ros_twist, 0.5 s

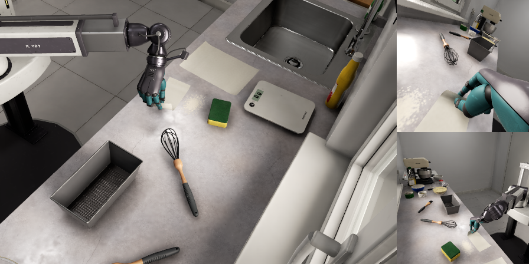R 626 204 19, 21 3 -98, 16 -99 0, 0, tips 20 40 122, 21 54 121, 7 36 87, -8 31 79, -18 32 70. Camera 1107 -541 1000, -25 58 -78, 85 52 11

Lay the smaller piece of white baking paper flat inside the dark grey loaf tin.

twist: {linear: {x: 0.001, y: -0.005, z: 0.059}, angular: {x: 0.09, y: 0.01, z: -0.02}}
gripper: {position: 0.000}
thumb: {thumb_x: 0.000, thumb_y: 0.000, thumb_z: 0.000}
index: {index_x: 0.000, index_y: 0.000, index_z: 0.000}
middle: {middle_x: 0.000, middle_y: 0.000, middle_z: 0.000}
ring: {ring_x: 0.000, ring_y: 0.000, ring_z: 0.000}
little: {little_x: 0.000, little_y: 0.000, little_z: 0.000}
